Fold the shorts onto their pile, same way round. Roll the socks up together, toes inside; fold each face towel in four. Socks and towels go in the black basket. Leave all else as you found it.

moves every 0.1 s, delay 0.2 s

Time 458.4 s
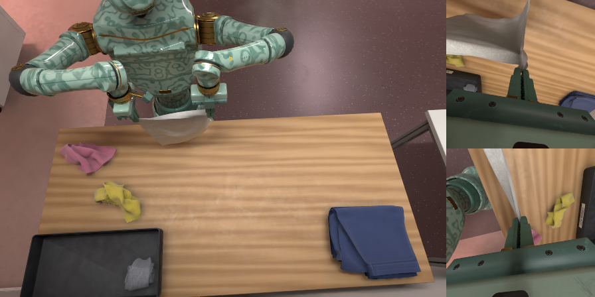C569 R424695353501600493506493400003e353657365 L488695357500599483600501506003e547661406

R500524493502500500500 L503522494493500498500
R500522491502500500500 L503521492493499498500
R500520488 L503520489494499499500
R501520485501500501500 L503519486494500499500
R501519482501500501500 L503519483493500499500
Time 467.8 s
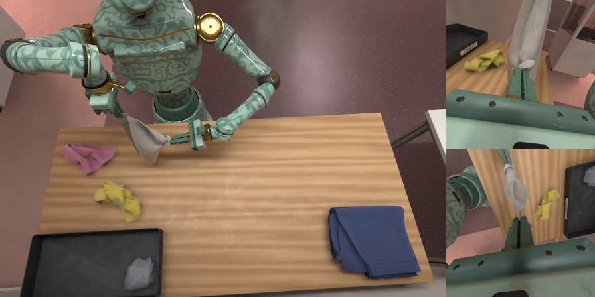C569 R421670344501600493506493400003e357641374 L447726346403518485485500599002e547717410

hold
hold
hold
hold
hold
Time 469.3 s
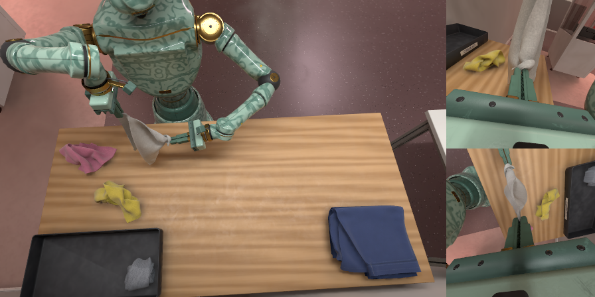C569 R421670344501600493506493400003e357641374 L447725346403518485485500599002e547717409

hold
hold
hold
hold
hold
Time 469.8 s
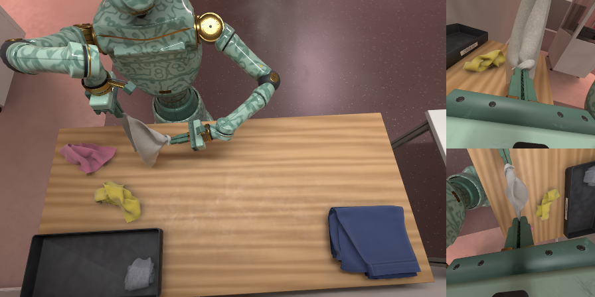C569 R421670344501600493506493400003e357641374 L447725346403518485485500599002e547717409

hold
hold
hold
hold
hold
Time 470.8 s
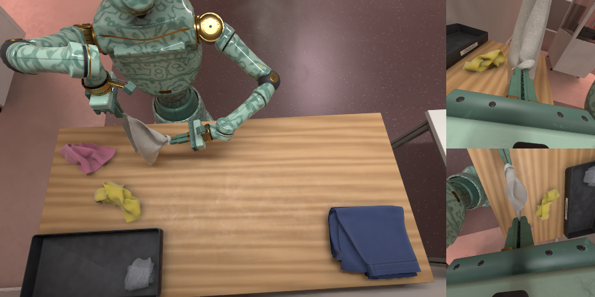C569 R421670344501600493506493400003e357641374 L447725346403518485485500599002e547717409

hold
L499500501500500500523
hold
hold
L500499500
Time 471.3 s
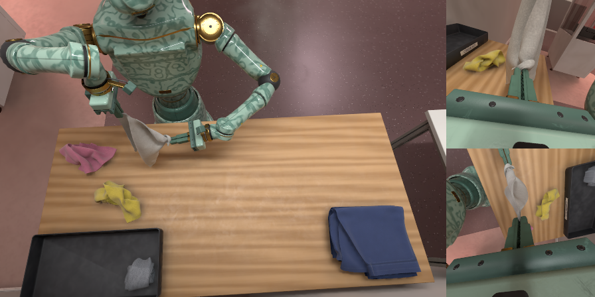C569 R421670344501600493506493400003e357641374 L447726346403518485485500599006e547717409

hold
hold
L500500501500500500525
hold
hold
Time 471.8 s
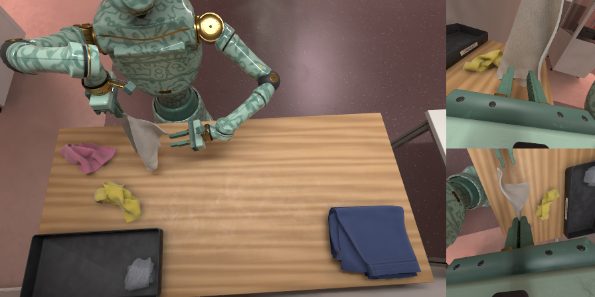C569 R421670344501600493506493400003e357641374 L447726346403518485485499599025e547717409

L500499500
L501500501
L504502501
L508504502499500501504e500509507
L511506502e499514511
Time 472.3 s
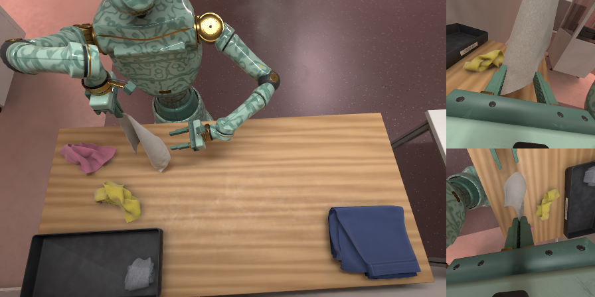C569 R421670344501600493506493400003e357641374 L447726346403518485485499599050e547718410

L512508502500500501504e499513511
L512509502500500501500e500510510
L512509503500500501500e501509510
L513508502500500501500e501509510
L512507502500500501504e500509509
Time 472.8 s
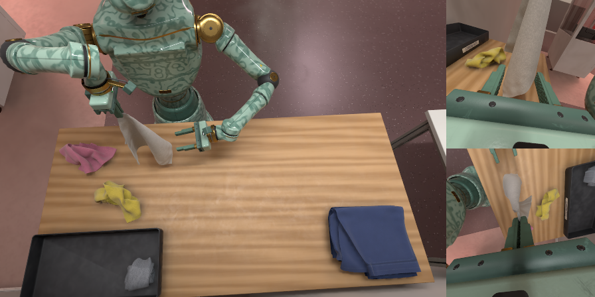C569 R421670344501600493506493400003e357640374 L452729346402516485485500599056e548723415

L508505502e499508507
L505503502500500501500
hold
hold
hold
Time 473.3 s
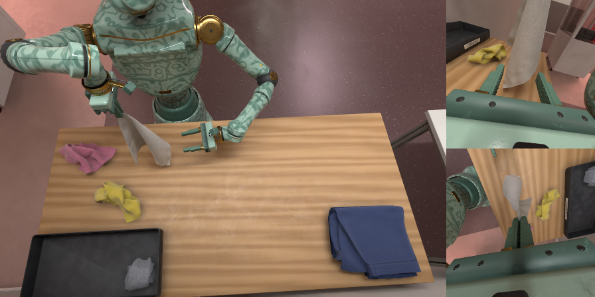C569 R421670344501600493506493400003e357641374 L458733347402514485485499599060e548727419

hold
hold
hold
hold
hold
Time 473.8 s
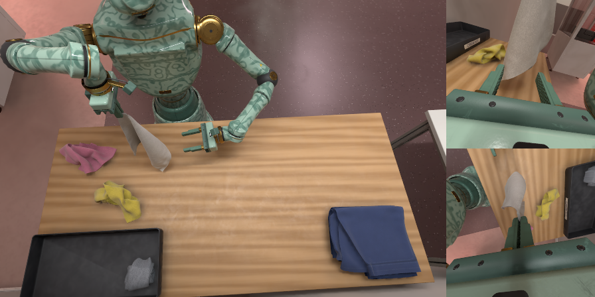C569 R421670344501600493506493400003e357641374 L458733347402514485485499599060e548727419

hold
L500500500
hold
hold
hold
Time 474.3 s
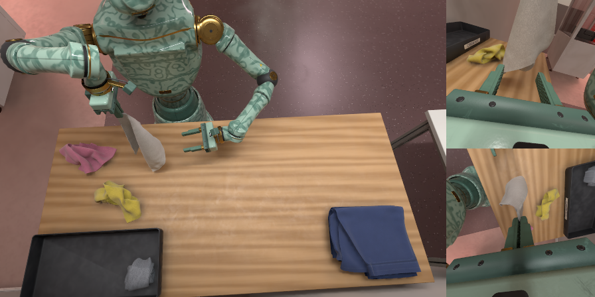C569 R421670344501600493506493400003e357641374 L458733347402514485485499599060e548727419

hold
hold
hold
hold
hold
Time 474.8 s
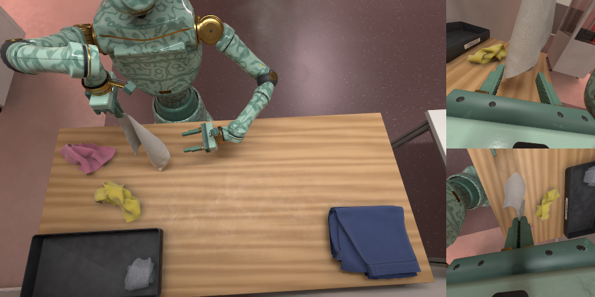C569 R421670344501600493506493400003e357641374 L458733347402514485485499599060e548727419

hold
hold
hold
hold
hold
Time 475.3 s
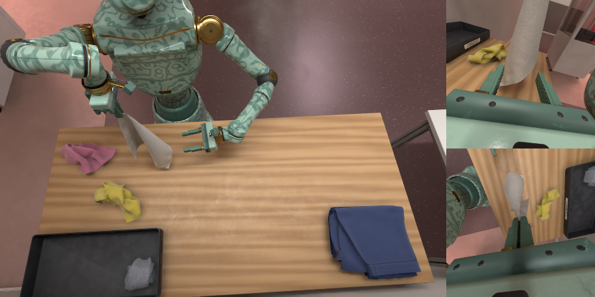C569 R421670344501600493506493400003e357641374 L458733347402514485485499599060e548727419

hold
hold
hold
hold
hold
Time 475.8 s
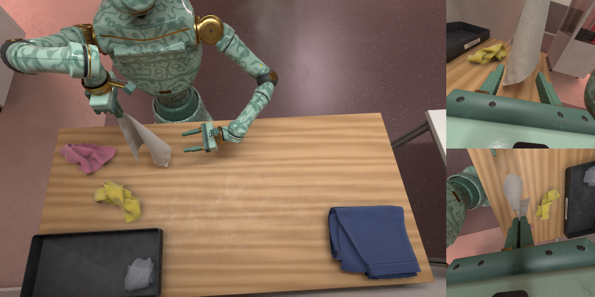C569 R421670344501600493506493400003e357641374 L458733347402514485485499599060e548727419

hold
hold
hold
hold
hold
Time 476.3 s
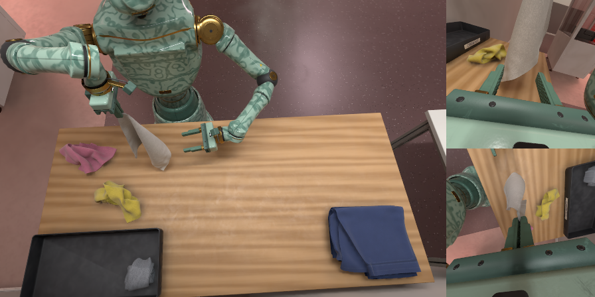C569 R421670344501600493506493400003e357641374 L458733347402514485485499599060e548727419

hold
hold
hold
hold
hold
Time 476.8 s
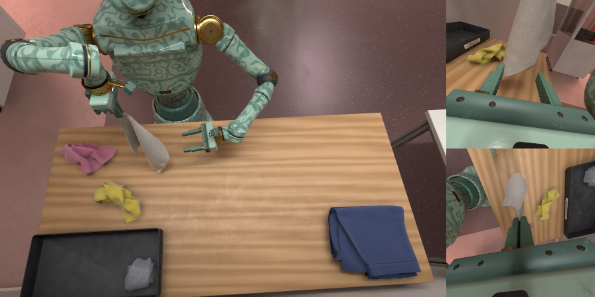C569 R421670344501600493506493400003e357641374 L458733347402514485485499599060e548727419

hold
hold
hold
hold
hold
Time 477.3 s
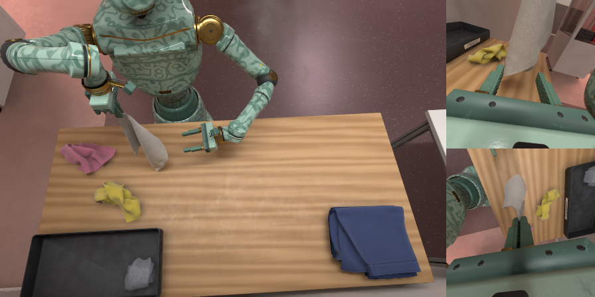C569 R421670344501600493506493400003e357641374 L458733347402514485485499599060e548727419

hold
hold
hold
hold
hold
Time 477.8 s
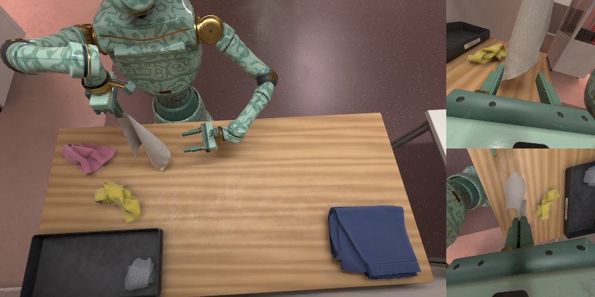C569 R421670344501600493506493400003e357641374 L458733347402514485485499599060e548727419

hold
hold
hold
hold
hold
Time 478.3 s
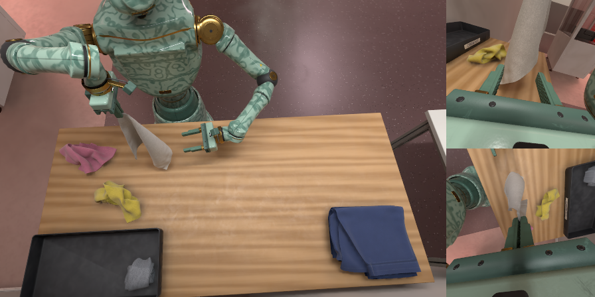C569 R421670344501600493506493400003e357641374 L458733347402514485485499599060e548727419

hold
hold
hold
hold
hold
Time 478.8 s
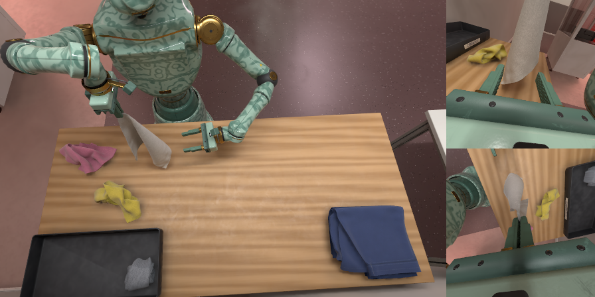C569 R421670344501600493506493400003e357641374 L458733347402514485485499599060e548727419

hold
hold
hold
hold
hold
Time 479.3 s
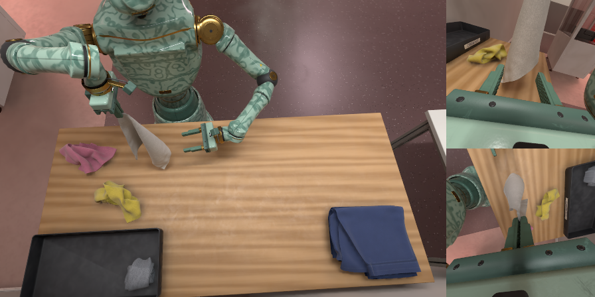C569 R421670344501600493506493400003e357641374 L458733347402514485485499599060e548727419

hold
hold
hold
hold
hold
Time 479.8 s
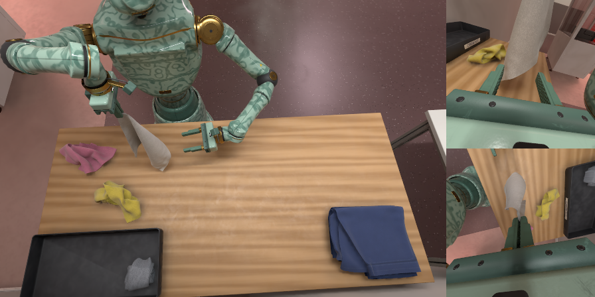C569 R421670344501600493506493400003e357641374 L458733347402514485485499599060e548727419

hold
hold
hold
hold
hold
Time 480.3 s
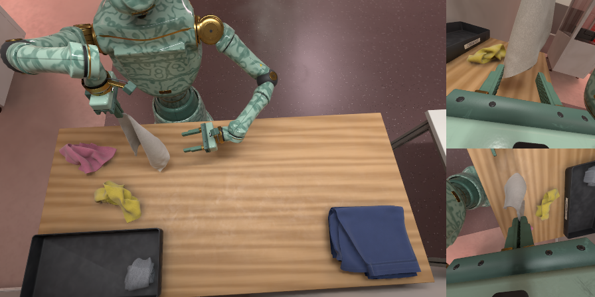C569 R421670344501600493506493400003e357641374 L458733347402514485485499599060e548727419

hold
hold
hold
hold
hold
hold
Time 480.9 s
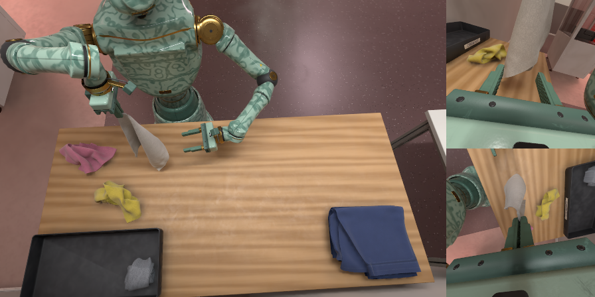C569 R421670344501600493506493400003e357641374 L458733347402514485485499599060e548727419

hold
hold
hold
hold
hold
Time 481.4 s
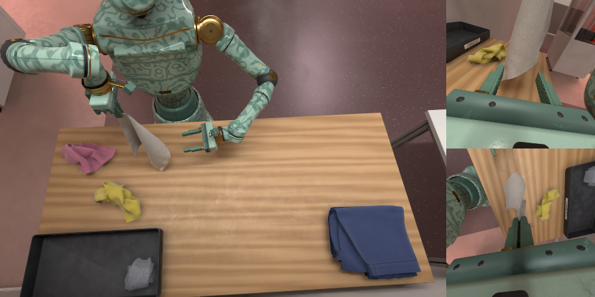C569 R421670344501600493506493400003e357641374 L458733347402514485485499599060e548727419

hold
hold
hold
hold
hold
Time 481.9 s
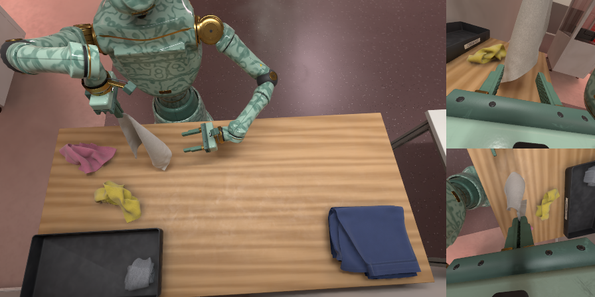C569 R421670344501600493506493400003e357641374 L458733347402514485485499599060e548727419

hold
hold
hold
hold
hold
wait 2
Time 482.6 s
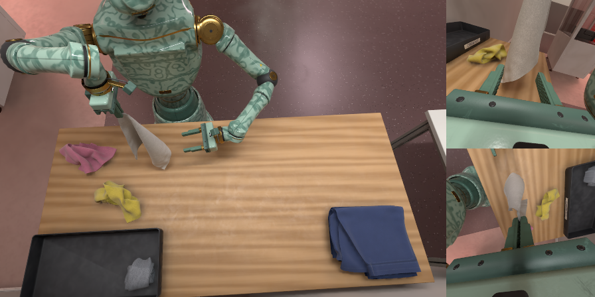C569 R421670344501600493506493400003e357641374 L458733347402514485485499599060e548727419

hold
hold
hold
hold
hold
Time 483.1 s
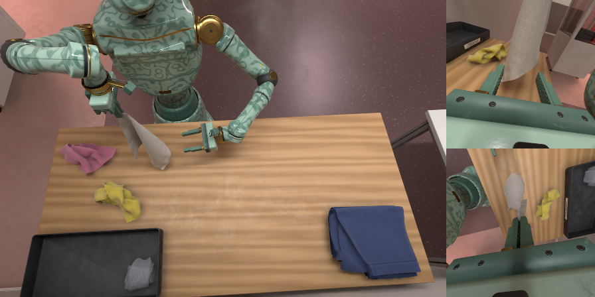C569 R421670344501600493506493400003e357641374 L458733347402514485485499599060e548727419

hold
hold
hold
hold
hold
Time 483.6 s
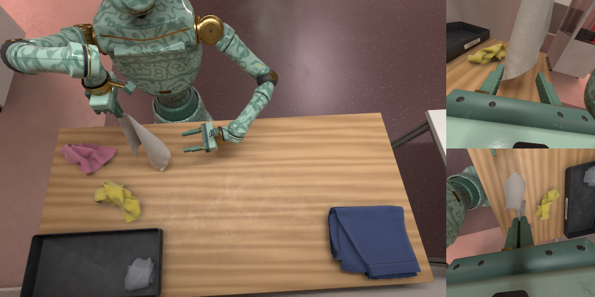C569 R421670344501600493506493400003e357641374 L458733347402514485485499599060e548727419

hold
hold
hold
hold
hold
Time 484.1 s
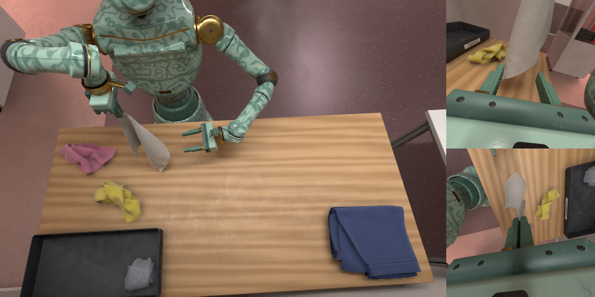C569 R421670344501600493506493400003e357641374 L458733347402514485485499599060e548727419

hold
hold
hold
hold
hold
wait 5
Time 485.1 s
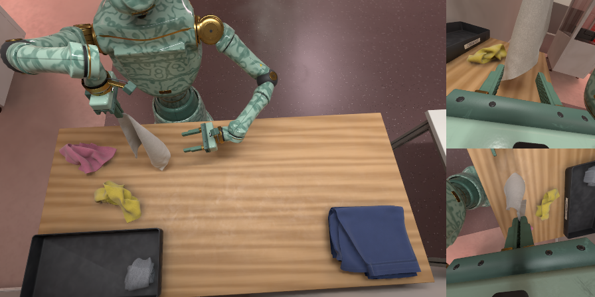C569 R421670344501600493506493400003e357641374 L458733347402514485485499599060e548727419

hold
hold
hold
hold
R501497500501504500500
R501494499501508499500
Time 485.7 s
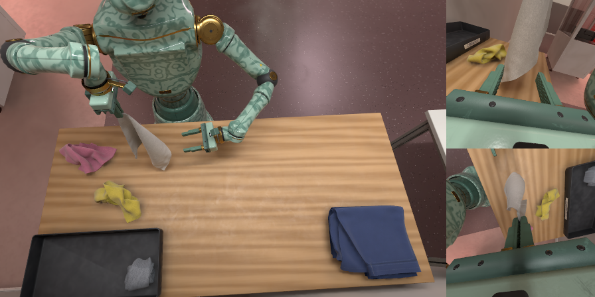C569 R421670344501600493506493400003e357641374 L458733347402514485485499599060e548727419

R502493499500513499500 L500500501500499500500
R502493499500517499500
R502493499500519499500 L500500500499499500500
R502494499500520499500 L501500500500498500500
R501496500500523498500 L500500500500498500500
